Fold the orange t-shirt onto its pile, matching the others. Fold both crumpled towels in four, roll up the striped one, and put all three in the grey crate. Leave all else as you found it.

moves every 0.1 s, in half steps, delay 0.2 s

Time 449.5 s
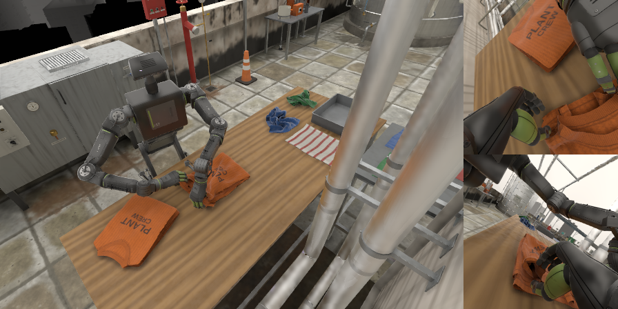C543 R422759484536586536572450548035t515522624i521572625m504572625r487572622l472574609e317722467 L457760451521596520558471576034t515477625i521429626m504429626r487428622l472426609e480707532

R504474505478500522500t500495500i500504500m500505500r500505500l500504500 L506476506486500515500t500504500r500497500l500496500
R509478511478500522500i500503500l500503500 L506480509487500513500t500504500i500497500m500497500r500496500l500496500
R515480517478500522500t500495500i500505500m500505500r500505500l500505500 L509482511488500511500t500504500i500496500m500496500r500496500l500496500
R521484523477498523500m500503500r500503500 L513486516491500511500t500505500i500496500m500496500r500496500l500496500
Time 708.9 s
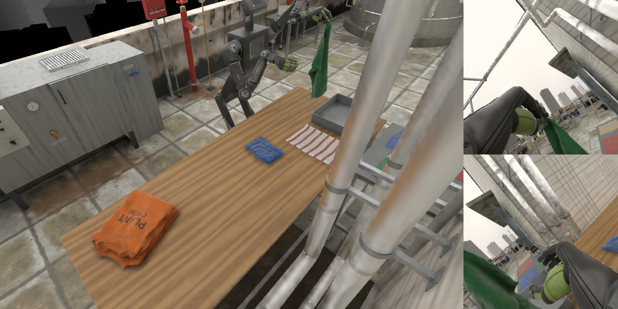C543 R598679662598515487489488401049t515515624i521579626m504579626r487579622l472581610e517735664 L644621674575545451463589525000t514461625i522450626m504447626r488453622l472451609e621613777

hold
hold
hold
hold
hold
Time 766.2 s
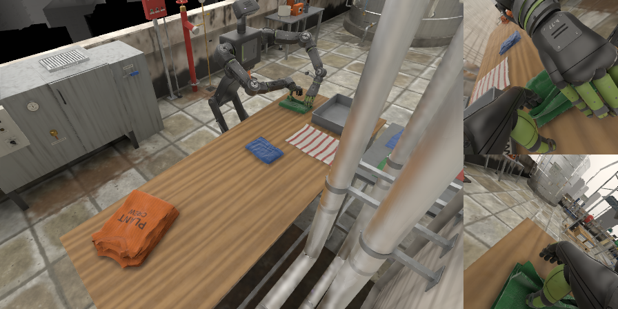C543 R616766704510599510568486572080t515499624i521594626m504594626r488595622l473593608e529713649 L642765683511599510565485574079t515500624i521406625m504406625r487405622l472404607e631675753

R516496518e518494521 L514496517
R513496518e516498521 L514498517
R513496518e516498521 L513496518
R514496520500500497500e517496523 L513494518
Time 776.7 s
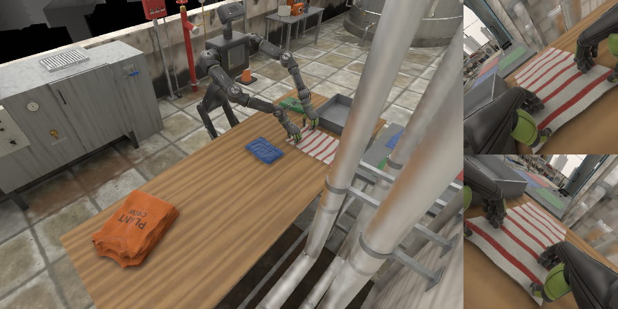C543 R594769579510599507580496441040t515519624i521574625m504575625r488575622l472577609e498703611 L623769607493599490441504580040t515480625i521426625m504425625r487425622l472423609e590687696

R497508503 L497506503
R496510504 L494510503
R496508504 L496508504e493524501
R497506503 L496504504
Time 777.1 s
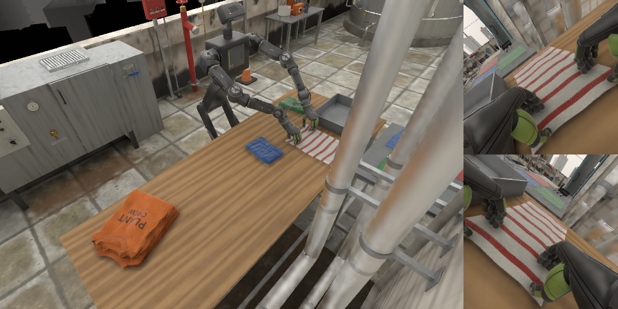C543 R594771579510599507581496441040t515519624i521574625m504575625r488575622l472577609e499704612 L623771607493599490441504580040t515480625i521426625m504425625r487425622l472423609e589689696

hold
hold
Lt500501500
Rt500501500r500496500l500496500 Lt500499500i500501500r500505500l500504500
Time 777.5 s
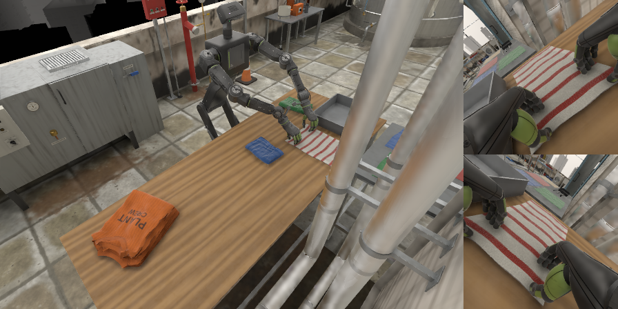C543 R594772579510599507580496441040t515519624i521574625m504574625r488575622l472577609e499704613 L623772607493599490441504580039t515480624i521426625m504425625r487425622l472423609e589691696

Rt501507499i500497500m500498500r500494500l500494500 Lt500493499i500504500m500502500r500506500l500506500
Rt501513498i500493499m500497499 Lt501487498i500507499m500503500
Rt501516497i500492499m500496499l500497500 Lt501484496i500508498m500505499r500503500l500503500
Rt501513497i500493498m500495499r500497500l500497500 Lt501489498i500506499m500505499r500503500l500503500
Rt500506499i500496499r500496500l500496500 Lt500497500r500504500l500504500
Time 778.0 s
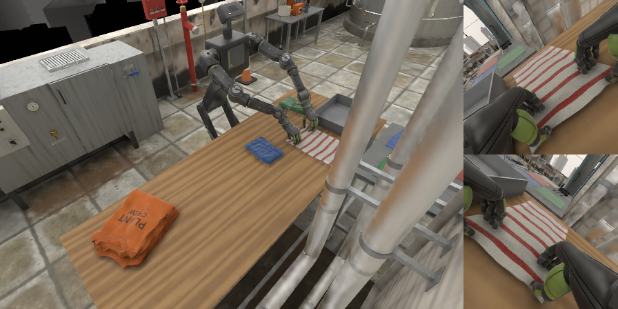C543 R594772579510599507580496441028t516528623i521569625m504572625r488570622l472572609e499704613 L623772607493599490441504580027t516471623i521431625m504427625r487430622l472429609e589691696

R494498503t500499500i500499500m500497500r500496500l500496500 Lt499503501i500500501m500502500r500504500
Rt499495502i500501501r500497500 L496498504t499504501m500502500r500504500l500503500
Rt499494502m500499501r500498500l500498500 Lt499504501l500503500
Ri500501501 Lt499503501
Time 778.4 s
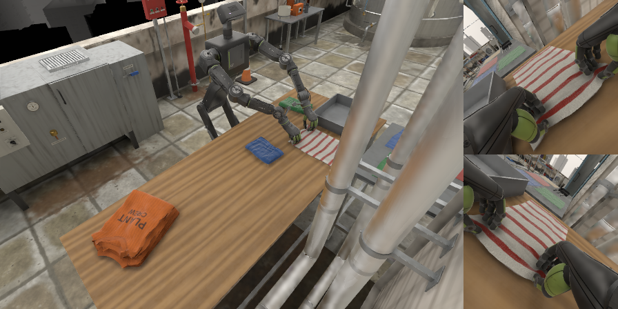C543 R594772579510599507581496441017t516535622i521565624m504568624r488566622l472567609e499704613 L623772607493599490441504580018t516466622i521435625m504431624r487435622l472433609e589691696

Rt500496501i500502501r499500500l500501500 Lt500504501i500499500m500500501r500499500l500499500
Rt500496501r500502500l500503500 Lt500504501m500500501r500497500l500497500
Rt500495501r500503500l501504500 Lt500505501i500498500r500496500l500496500
Rt499497501m500501500r500501500l501500500 Lt499503501r500499500l500499500
Rt500503500i500498500m500499500r500496500l500496500 Lt500496500i500502500m500501500r500503500l500503500
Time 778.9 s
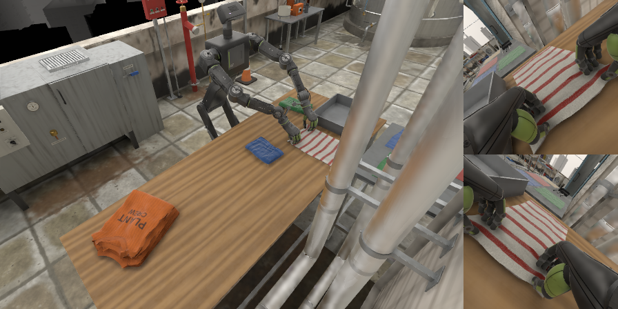C543 R594772579510599507581496441023t516530624i521567625m504568625r488566622l472568609e499704613 L623772607493599490441504580023t516470623i521434625m504432625r487435622l472433609e589691696

Rt500509498i500495499m500498500r500496500 Lt501488497i500506499m500503499
Rt501513496i500493498m500496499l500497500 Lt501482495i500509498m500505499r500503500l500503500
Rt501513496i500493498m500496499r500498500l500498500 Lt501484495i500509498m500506499r500503500l500502500
Rt501510497i500494499m500496499 Ll500502500
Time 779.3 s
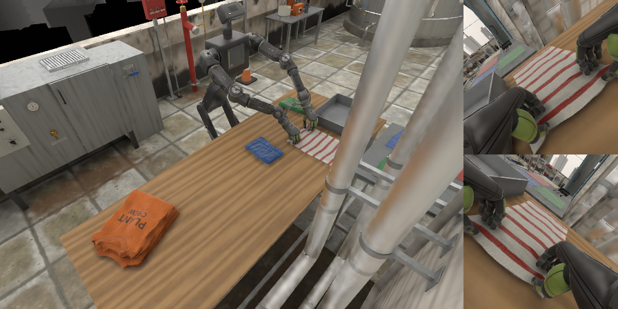C543 R594772579510599507581496441017t516534623i521564625m504567625r488563622l472565609e499704613 L623772607493599490441504580014t516464622i521437624m504433625r487436622l472435609e589691696

Rt501509497i500494499m500496499r500498500l500499500 Lt501494498i499506498m500504499r500503500l500503500
Rt501512495i500492498m500495499r500498500l500498500 Li499506499r500503500l500503500
Rt501514494i499491497m500494499r500497500l500497500 Lt501494498i500507499
Lt501492497i500508498m500502500r500502500l500502500
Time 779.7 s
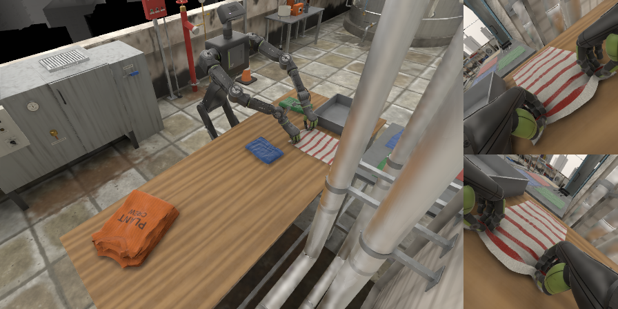C543 R594772579510599507581496441004t517542621i521559624m504564624r488562622l472564609e499704613 L623772607493599490441504580002t516456620i521440624m504439624r487439622l472437609e589691696

Rt501516493i499489496m500496499r500497500l500498500 Lt502488495i500510496m500504499r500502500l500502500
Rt502518492i500487495m500496499l500498500 Lt502482492i499513495m500505499l500502500
Ri500486495r500497500 Lt502481491m500505498
Rt502519491m500496499l500498500 Li499514495m500505498r500501500l500501500
Ri499485495m500496499r500497499 Lt502481491i499515495m500506498r500502500l500501500
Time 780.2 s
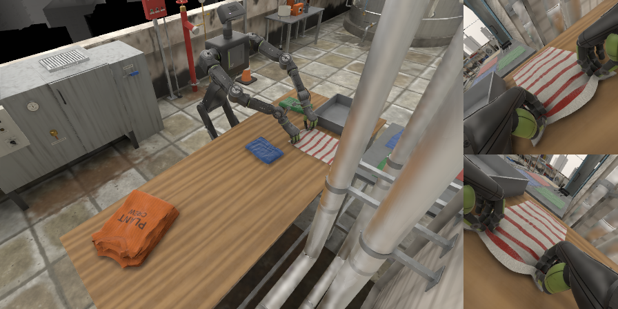C543 R594772579510599507581496441000t516544621i521559624m504558623r488559622l472560609e499704613 L623772607493599490441504580000t516455621i521441624m504441624r488443622l472441609e589691696

Rt502519491m500495499 Ll500501500
Ri499484494m500495498l501499500 Li499516494r500502500l500502500
Rt502520490r500498500l501498500 Lt503480490m501507498
Ri499483494m501495498
Rl500499500 Lr500501500
Li500517494m500507497l500501500
Rt502521490m500495498l500499500
Lt502479490r500501500
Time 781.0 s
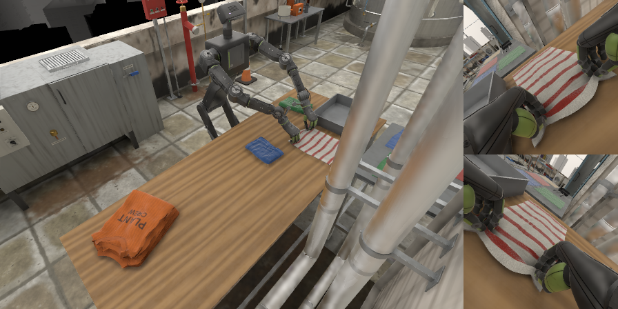C543 R594772579510599507580496441000t517544621i522559625m505557624r488554621l473556609e499704613 L623772607493599490441504580000t516455621i521441625m504442624r488445622l472444609e589691696

Rm500494498r499499500 Lm500507497r500501500
Rt502522489i498482493 Lt501478489r500501500l500501500
R496498504r500499500 L496498504i497517493
R493488507 L492488508r500501500
R486476511r500499500l500499500 L486474514e524482518
R482460518 L482458521e534472537
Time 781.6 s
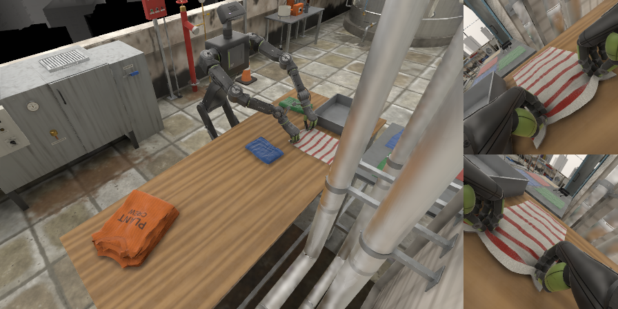C543 R594771579510599507580496441000t516545622i521559626m504557624r488553621l473555609e498704612 L623771608493599490441504580000t517455622i521441625m504444624r488447622l472445609e590689697

R476448524m500494497 L476446527e537462540
R473444527499500499500 L473442530499500499500
R473446527 L470446530499500499500
R473448527 L470448530499500499500
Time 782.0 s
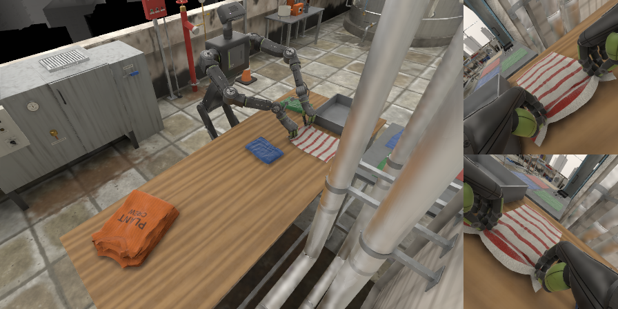C543 R589762584511599506580495441000t516545622i521559626m504556624r487553621l473554609e488702604 L619762613494599490441505580000t516455622i520441625m503444624r488447622l472445609e598681705

R472450528499500499500 L470450530499500499500
R472450528e472482480 L470450530
R470450530e475482483 L470450530499500499500
R470452530499498499500e476482484 L469450531
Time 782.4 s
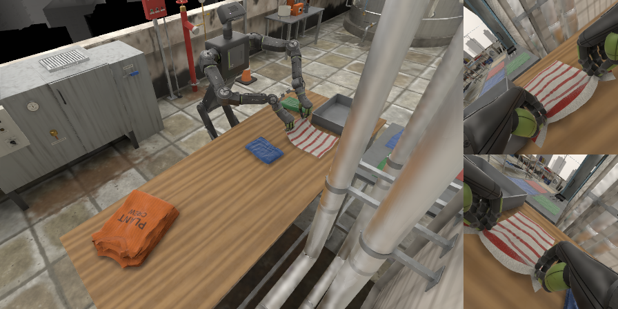C543 R584752589512599505580493440000t516545622i521559626m504556624r487552621l473554609e482700600 L613752618495599489441506580000t516455622i520441625m503444624r488447622l472445609e602674712

R472452531 L469452531
R472450531 L470452530499500499500
R469452531500500500500 L470452533
R469452531499500499500 L469452531499502499500e504466527
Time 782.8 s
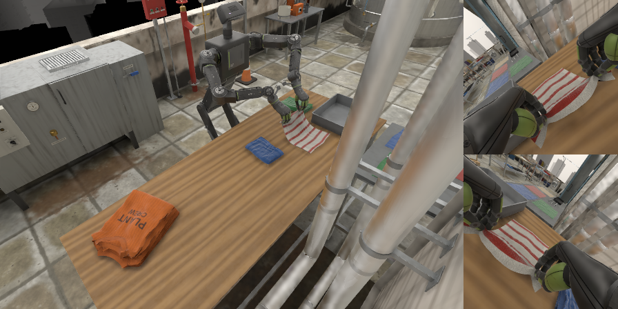C543 R578742595513599504580492441000t516545622i521559626m504556624r487552621l473554609e476696596 L607742624496599488440508580000t516455622i520441625m503444624r488447622l472445609e605667719

R472452531499500499500 L469450531
R470452530499500499500 L469452531499500499500
R470450530 L470452530
R470450530499500499500 L470452530499500499500
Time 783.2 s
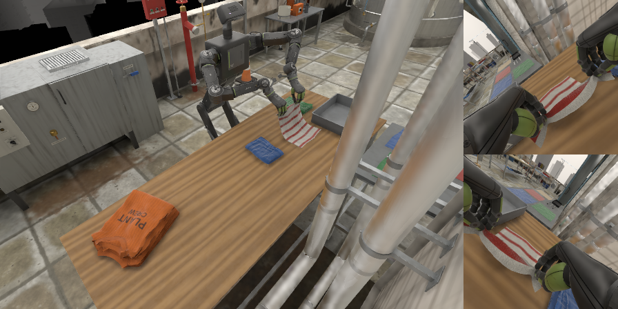C543 R570730602514599503580490441000t516545622i521559626m504556624r487552621l473554609e470693593 L600730631497599486441510580000t516455622i520441625m503444624r488447622l472445609e606659728

R470450530 L472452531
R469452531e489474492 L470452530
R470450533499500499500 L470450530499500499500
R470452530i499481493 L469450531
